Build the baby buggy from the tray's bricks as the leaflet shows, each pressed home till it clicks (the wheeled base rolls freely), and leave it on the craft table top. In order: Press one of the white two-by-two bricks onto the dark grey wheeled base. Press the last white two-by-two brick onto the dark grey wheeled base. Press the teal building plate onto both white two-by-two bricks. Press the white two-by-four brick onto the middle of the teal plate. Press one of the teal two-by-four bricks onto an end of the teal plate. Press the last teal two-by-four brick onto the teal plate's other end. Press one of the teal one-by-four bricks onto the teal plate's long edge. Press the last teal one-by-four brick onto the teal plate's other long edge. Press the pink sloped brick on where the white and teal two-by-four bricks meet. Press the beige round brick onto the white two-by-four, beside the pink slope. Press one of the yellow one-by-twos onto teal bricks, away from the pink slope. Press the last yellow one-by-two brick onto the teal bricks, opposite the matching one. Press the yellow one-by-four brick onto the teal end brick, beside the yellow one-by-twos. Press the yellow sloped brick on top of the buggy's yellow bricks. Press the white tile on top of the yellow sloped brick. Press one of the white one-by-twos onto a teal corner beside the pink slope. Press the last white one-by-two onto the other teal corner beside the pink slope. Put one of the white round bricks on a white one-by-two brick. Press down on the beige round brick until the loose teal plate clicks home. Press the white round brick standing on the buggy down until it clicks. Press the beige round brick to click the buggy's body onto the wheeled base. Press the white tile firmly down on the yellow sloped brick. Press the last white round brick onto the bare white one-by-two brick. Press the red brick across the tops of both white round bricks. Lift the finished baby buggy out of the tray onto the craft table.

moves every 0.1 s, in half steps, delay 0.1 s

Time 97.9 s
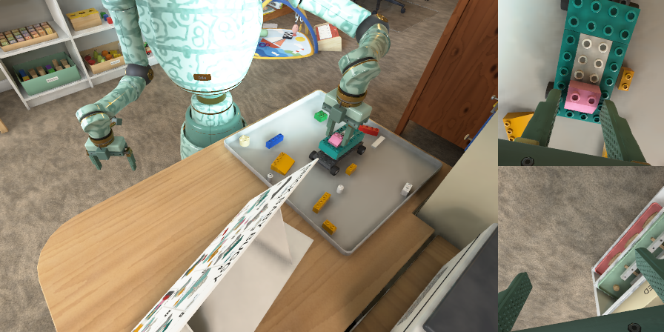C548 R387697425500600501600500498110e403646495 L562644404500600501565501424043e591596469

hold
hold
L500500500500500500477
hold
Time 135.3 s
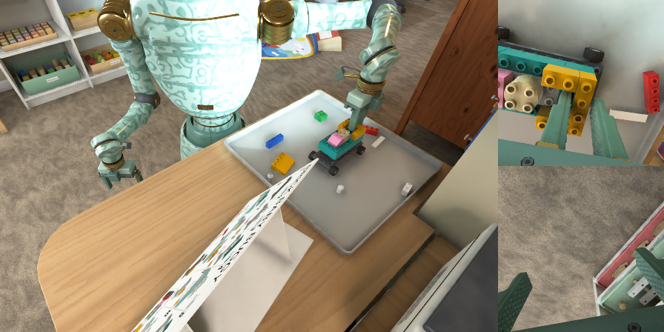C548 R387725425500600501600500498110e403674495 L579644418500600500576500564021e601590487

L500478500
L494458498500502500500
L475450492500514500500
L455456483501532498540
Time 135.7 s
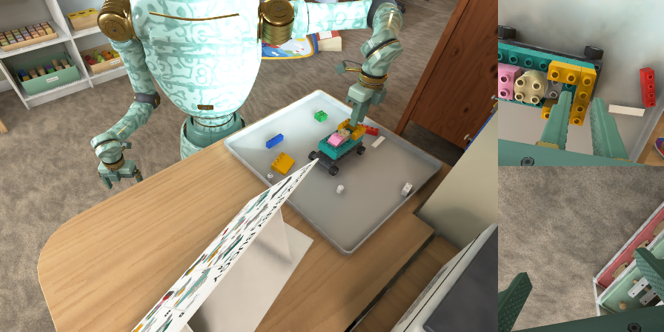C548 R387725425500600501600500498110e403674495 L578638417500600500577500563021e601590487

L446472479501552498540
L446488479502568501540
L449498481502574501517
L451500482500576500500
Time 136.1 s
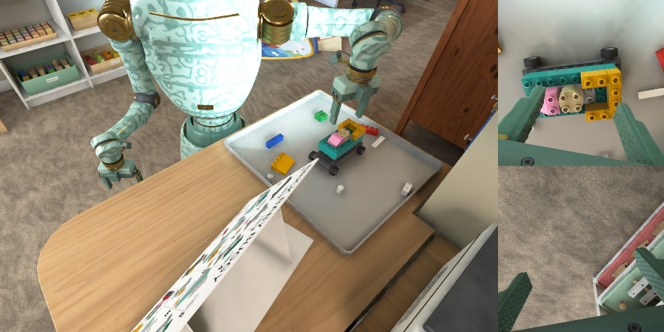C548 R387725425500600501600500498110e403674495 L567633413500600500596500528078e601593477

L449500483500576500500
L449500483500576500500
L449500481500576500500
L451500482500576500500
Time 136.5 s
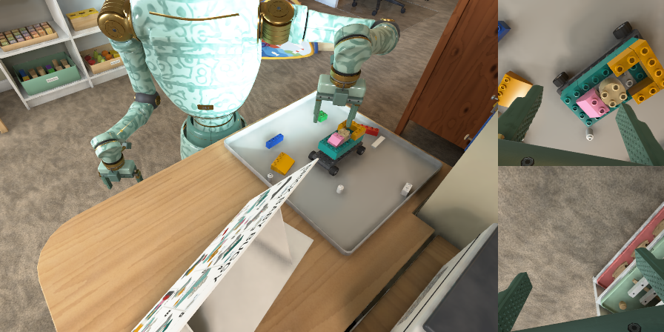C548 R387725425500600501600500498110e403674495 L557634409500600500596500472078e599598466

L451502482500576500500
L451504482500574500500
L451510482500574500500e481512453
L453514482500576500500e481510457
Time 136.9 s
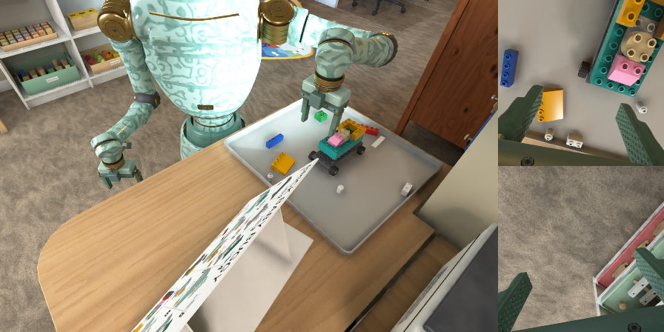C548 R387725425500600501600500498110e403674495 L546634405500600500567500425078e595603455

L454520485500576500500e480514461
L456524486499576502500e478520465
L461530485499576502500
L466536488500574500500e480530474
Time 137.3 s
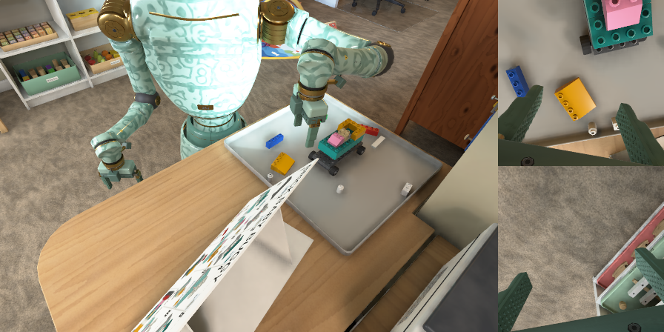C548 R387725425500600501600500498110e403674495 L537639402500600500517500401078e591606446

L470540489500574500500e481534479
L470542489500574500500
L472548490499568502500
L473552491499556502500
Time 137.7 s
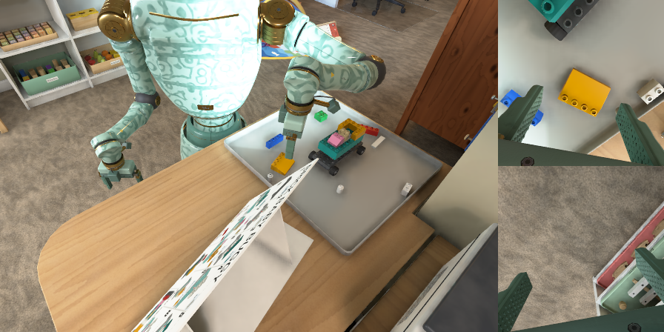C548 R387725425500600501600500498110e403674495 L530648399500600501463501407078e586613441

L483546495498532499500
L491536496
L496520498
hold
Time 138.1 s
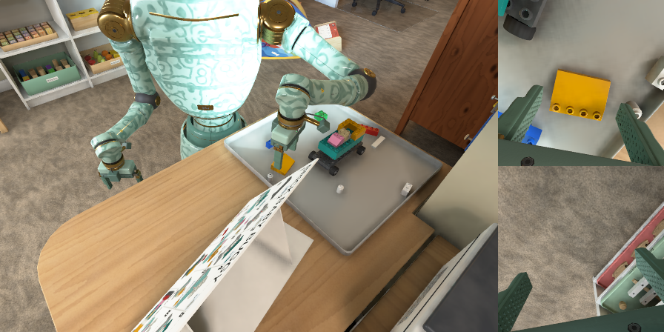C548 R387725425500600501600500498110e403674495 L527657398500600500445500416078e582622440

hold
hold
L501512503
L501526503
L499528502
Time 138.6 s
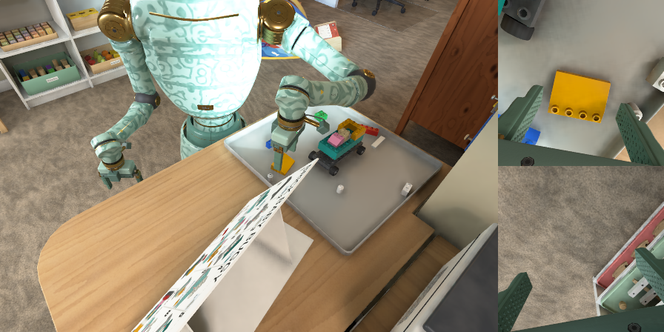C548 R387725425500600501600500498110e403674495 L527658398500600500446500416078e582623441

L499522502e494524508
L499514502
L499506502500502500473
hold
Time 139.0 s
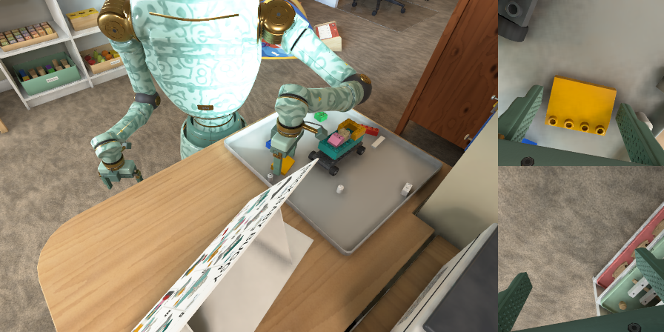C548 R387725425500600501600500498110e403674495 L527663398500600500446500416078e581628442

hold
hold
L502496501
L504482502
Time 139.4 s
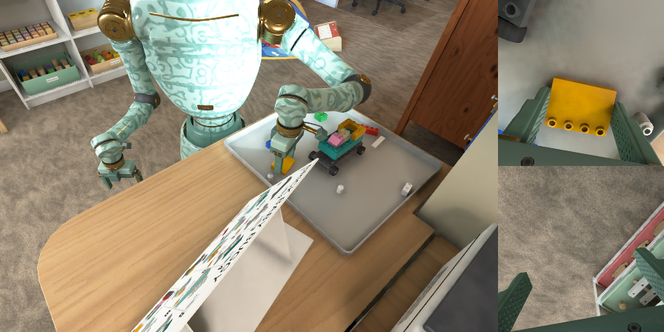C548 R387725425500600501600500498110e403674495 L527663398500600500445500416062e581628442

L507462503500496500500
L520440509500482500500
L535424515500466500500
L549416518500450500500
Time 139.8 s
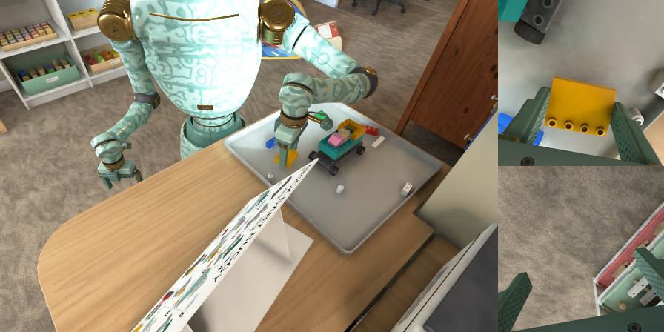C548 R387725425500600501600500498110e403674495 L530654400500600500453500412062e584622442

L558418522500438500500
L570430525502430501500
L581446530501430503500
L590466534500430500500
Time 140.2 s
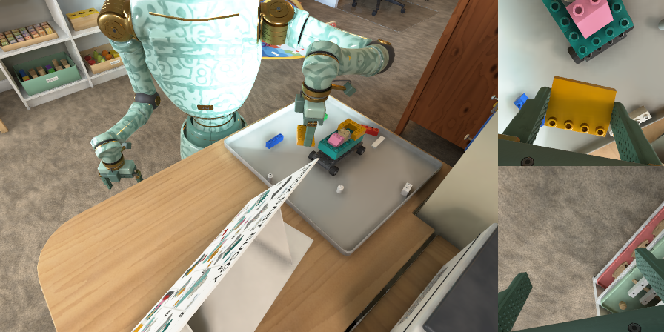C548 R387725425500600501600500498110e403674495 L545637405499600500502500400062e595603454

L596482536500430500500
L596492536500432500500
L594496533500436500500
L581498530500448500500
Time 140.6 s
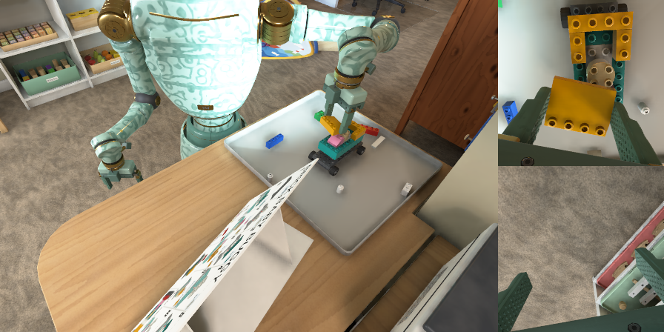C548 R387725425500600501600500498110e403674495 L563635411499600499545500411062e600597469

L565502525500464500500
L547504518501480498500
L530506511
L515504506
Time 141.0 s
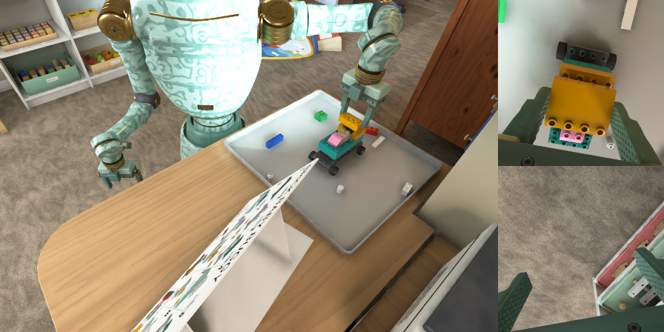C548 R387725425500600501600500498110e403674495 L575636415500600500564500423062e601591483

hold
hold
L498500499
hold
hold
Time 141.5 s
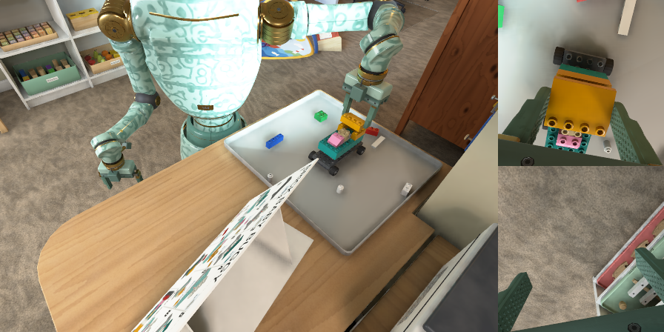C548 R387725425500600501600500498110e403674495 L577636416500600500564500423062e601590484

hold
L498506499499498502500
L499512497
L501510498
L500506500
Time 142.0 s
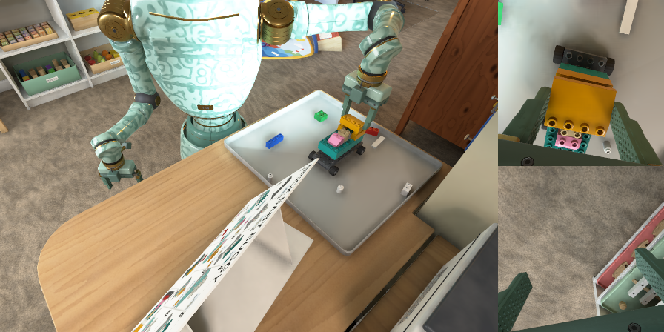C548 R387725425500600501600500498110e403674495 L576638416499600499565500424062e601590484

L497504503
L495504507
L496508505
L499512502
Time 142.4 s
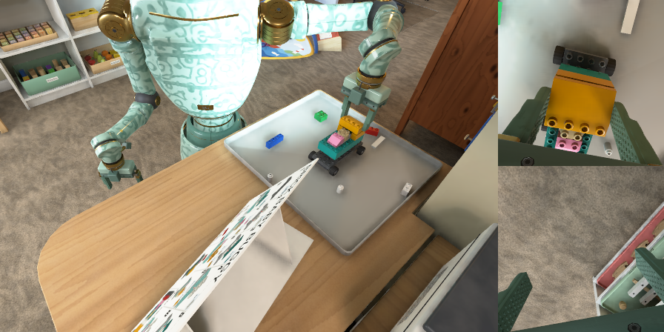C548 R387725425500600501600500498110e403674495 L576639416500600499565499424062e601590484

L499516502
L500520500
L500526500
L501524503
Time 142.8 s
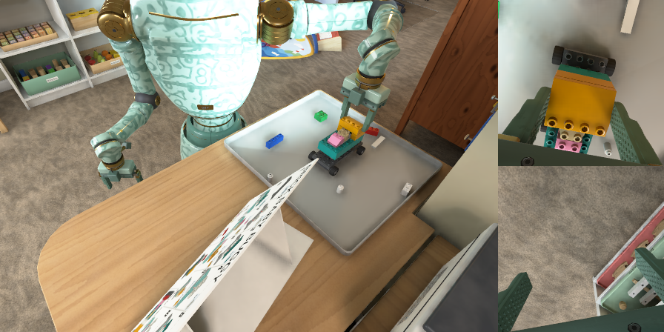C548 R387725425500600501600500498110e403674495 L576639416500600499565499424062e601590484

L501526503
L500526500
hold
hold
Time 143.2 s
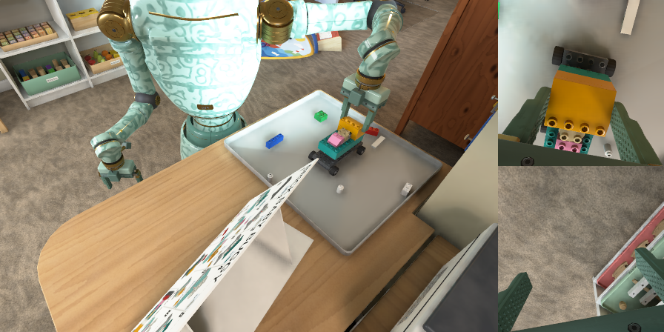C548 R387725425500600501600500498110e403674495 L576639416500600499565499424062e601590484

hold
L499512502
L499502502500500500510
L499500502500500500507
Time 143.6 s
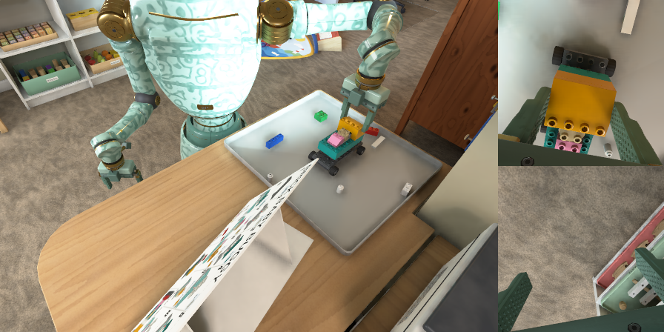C548 R387725425500600501600500498110e403674495 L576639416500600499565499424062e601590484

hold
hold
L502494501
L504480502
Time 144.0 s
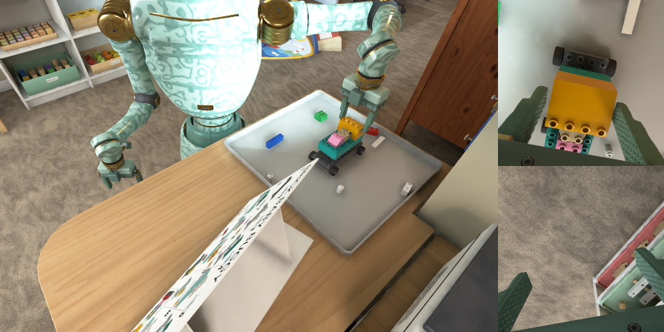C548 R387725425500600501600500498110e403674495 L576640416500600499565499424069e601590484

L511466505
L540468513500498500500
L569482521502496501500
L587514526502494501500
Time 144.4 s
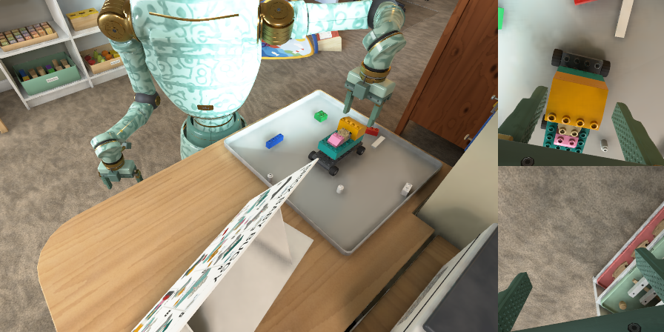C548 R387725425500600501600500498110e403674495 L582634417500600499565499424069e600588489

L589546527500494500461
L575570523498494499500
L556582517498494499500
L540578513
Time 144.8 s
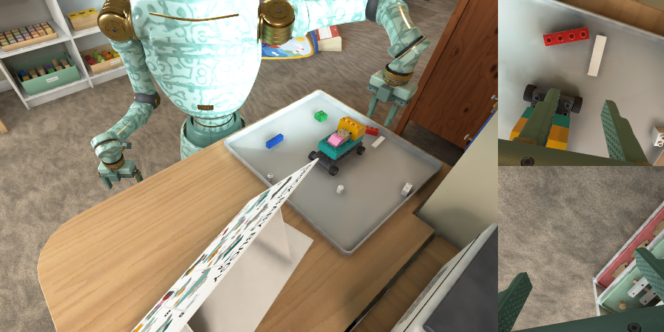C548 R387725425500600501600500498110e403674495 L599644422499600499569500427030e599586495

L529566508501496498500
L517546505e502512501
L509532504
L504516502498500499500
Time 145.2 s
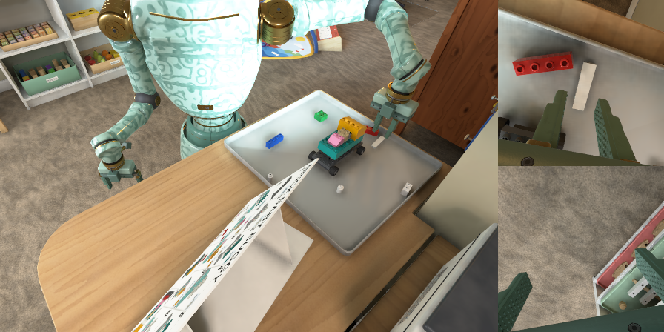C548 R387725425500600501600500498110e403674495 L604656424499600500570500429030e600587495

hold
hold
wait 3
L498498499
hold
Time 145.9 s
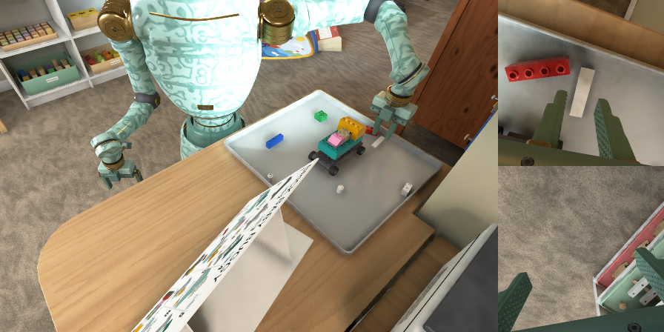C548 R387725425500600501600500498110e403674495 L605658424500600499570500429030e600588495

hold
hold
L500516500502500501500
L500530500
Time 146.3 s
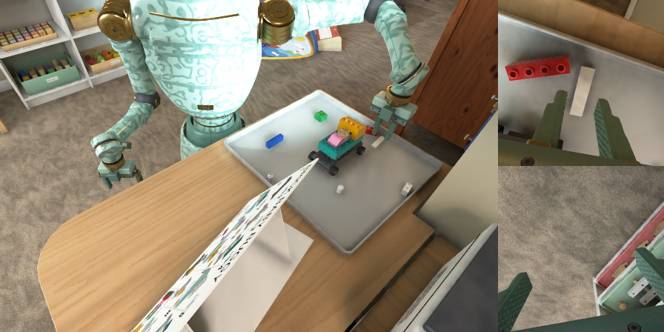C548 R387725425500600501600500498110e403674495 L604658424500600499570500429030e600588495

L500532500
L502526501
L501514503
L499506502501500498497
